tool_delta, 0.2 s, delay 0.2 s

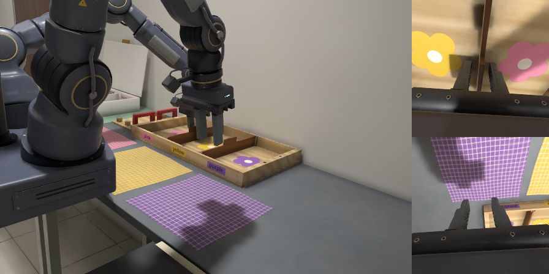R 25 239 727, 14 98 14, -71 0 71, 36. L -12 378 1173, 11 99 11, -71 0 70, 28. Base. Camera 1192, 2 31 95, 100 -6 0

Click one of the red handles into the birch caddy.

R500500500 L500500496500499500500 B500500500
